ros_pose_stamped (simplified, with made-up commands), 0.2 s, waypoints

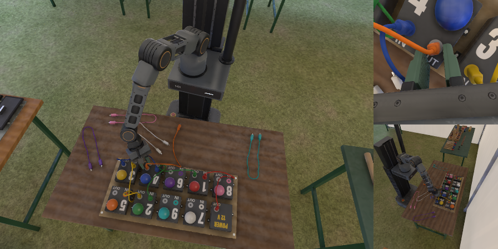R 605 -83 67, 32 38 -87, 76 -65 -1, 23. Base. Camera 952 184 1058, -52 -11 -84, -27 96 3
pose: {position: {x: 0.6048, y: -0.0831, z: 0.0668}, orientation: {x: -0.878, y: -0.403, z: -0.233, w: 0.112}}
gripper: {position: 0.0229}
base: {forward: 0.0000, left: 0.0000, turn_left: 0.000}

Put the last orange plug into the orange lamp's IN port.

pose: {position: {x: 0.5856, y: -0.1020, z: 0.1249}, orientation: {x: -0.902, y: -0.346, z: -0.220, w: 0.138}}
